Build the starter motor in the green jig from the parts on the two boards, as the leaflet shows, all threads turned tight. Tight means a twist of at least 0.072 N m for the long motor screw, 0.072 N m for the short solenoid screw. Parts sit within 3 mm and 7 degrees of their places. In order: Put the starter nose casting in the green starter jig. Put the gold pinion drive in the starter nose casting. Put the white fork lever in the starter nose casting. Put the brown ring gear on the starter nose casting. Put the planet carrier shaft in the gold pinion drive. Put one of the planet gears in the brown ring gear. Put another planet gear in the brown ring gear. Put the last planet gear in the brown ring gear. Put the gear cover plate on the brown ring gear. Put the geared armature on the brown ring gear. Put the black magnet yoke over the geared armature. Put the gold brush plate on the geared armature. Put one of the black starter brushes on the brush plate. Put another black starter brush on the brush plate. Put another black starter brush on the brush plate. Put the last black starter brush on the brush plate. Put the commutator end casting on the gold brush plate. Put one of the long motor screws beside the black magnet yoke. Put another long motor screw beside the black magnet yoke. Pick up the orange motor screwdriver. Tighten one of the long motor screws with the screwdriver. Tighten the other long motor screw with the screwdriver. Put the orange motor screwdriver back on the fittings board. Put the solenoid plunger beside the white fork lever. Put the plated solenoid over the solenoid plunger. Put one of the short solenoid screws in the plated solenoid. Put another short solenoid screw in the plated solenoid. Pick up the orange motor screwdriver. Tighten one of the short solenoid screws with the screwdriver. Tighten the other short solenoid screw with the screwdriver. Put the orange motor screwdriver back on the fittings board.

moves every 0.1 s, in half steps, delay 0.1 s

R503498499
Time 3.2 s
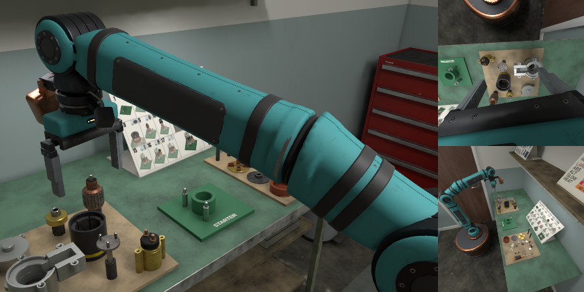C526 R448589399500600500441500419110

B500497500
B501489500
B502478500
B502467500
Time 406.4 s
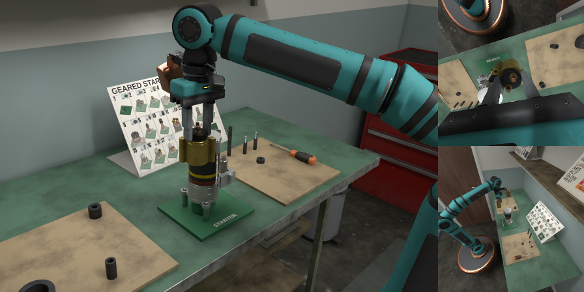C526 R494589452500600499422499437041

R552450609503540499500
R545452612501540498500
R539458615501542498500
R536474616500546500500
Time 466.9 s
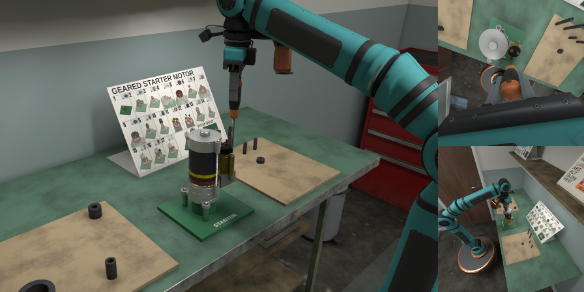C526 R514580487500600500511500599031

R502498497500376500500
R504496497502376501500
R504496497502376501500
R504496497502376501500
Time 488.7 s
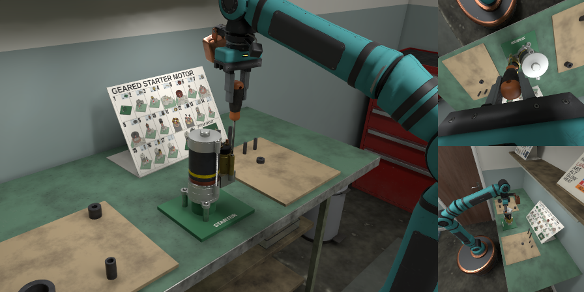C526 R514581487499600500413500450031

R499500497500628500500
R499500497500628500500
R499500497498628499500
R499500497498626499500
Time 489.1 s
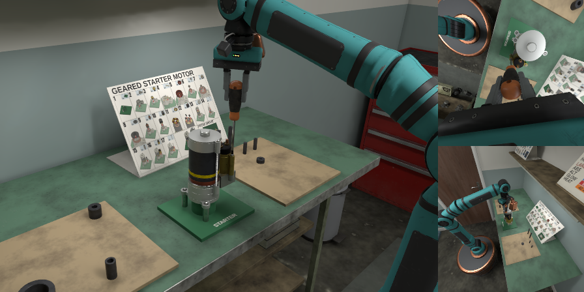C526 R514581487500600501405500530031

R501500498498626499500
R501500498500620500500
R501500498497582501500
R501500498498540499500
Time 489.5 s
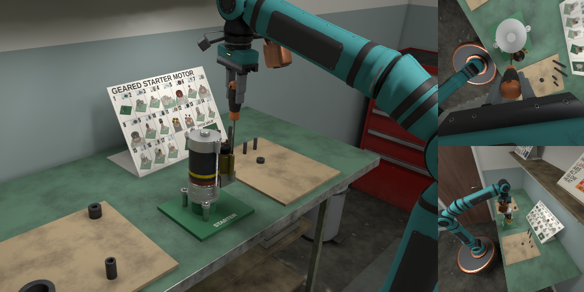C526 R514581487500600501456499590031

hold
hold
hold
R501492498499484502500
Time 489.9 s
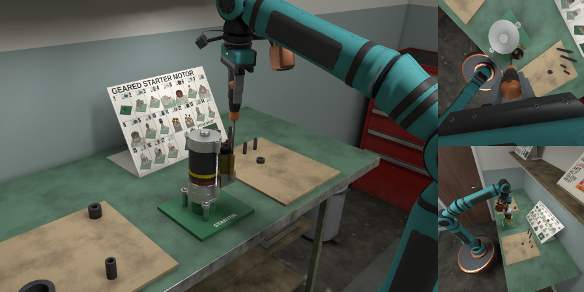C526 R514581487501600500471500596031

R501486498499470502500
R502484497499472502500
hold
R503496499500496500500
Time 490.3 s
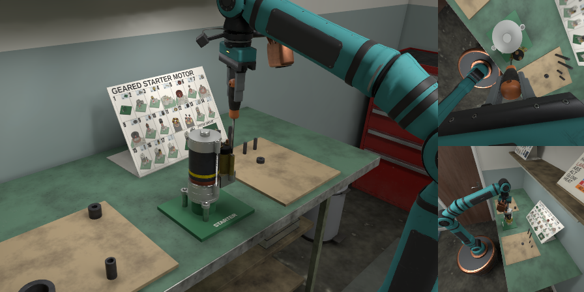C526 R514580487500600500459500591031

hold
R501498498
R502496497500498500500
R502494497500490500500
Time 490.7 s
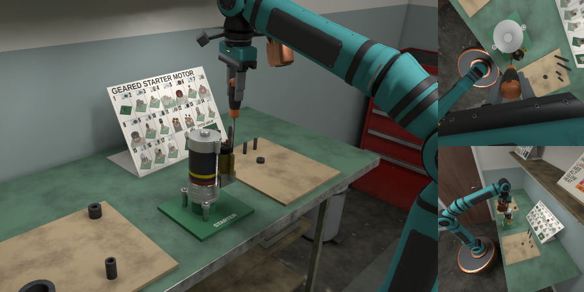C526 R514580487500600500457500590031

R501492498500478500500
R500488500500456500500
R500484500500436500500
R500480500500420500500
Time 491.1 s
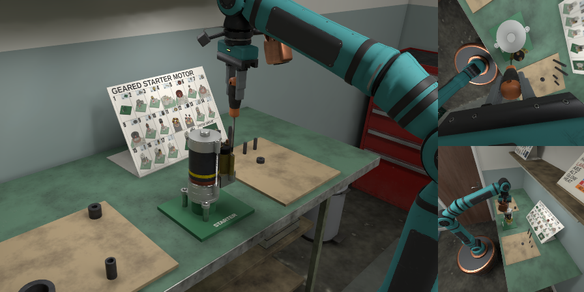C526 R514579487500600499445501584031

R500480500502414501500
R500482500502412501500
R499482502500410500500
R498482503500410500500
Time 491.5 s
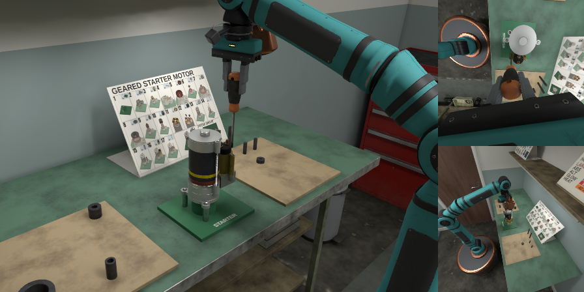C526 R513576487500600500410500543031

R494484506500408500500
R494484506499410502500
R492486510499410502500
R491490511500410500500
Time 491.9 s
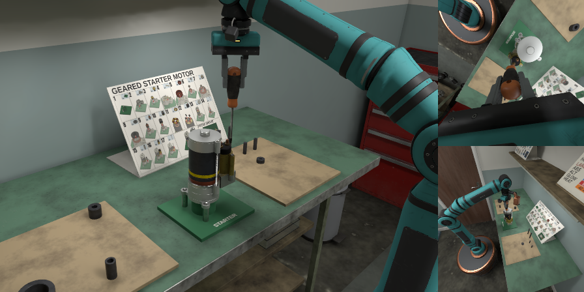C526 R512573488501600500401501485031

R488494514500408500500
R488496514500408500500
R487496516499410502500
R490496515499410502500
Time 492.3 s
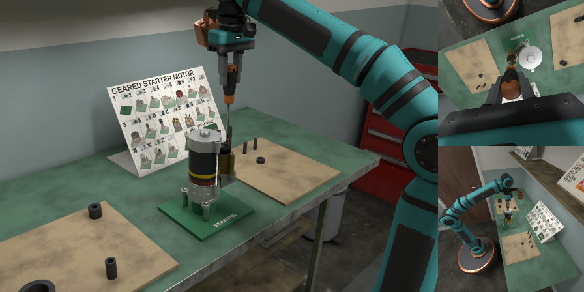C526 R510572491501600500427501432031

R487496516500410500500
R487496516500410500500
R487496516500410500500
R488496514499408502500
